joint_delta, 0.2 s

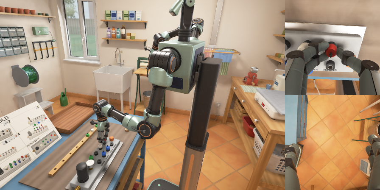R joints 1 119 137 -95 60 -59, 432 -370 443, 41 -15 -90, 32 -90 29, 126, tips 0 -75 146, 12 74 147, -12 74 147. L joints -1 8 101 9 -102 104, 406 275 72, -3 -1 -100, 21 -98 0, 11, tips 0 14 144, 12 -14 146, -12 -14 146. Torso joints 907. Base. Camera -192 910 745, 43 -81 -39, -88 -48 3

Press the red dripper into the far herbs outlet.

R506490501498510498500 L500503507507492503489t500476488i500520492m500521491 B500500500
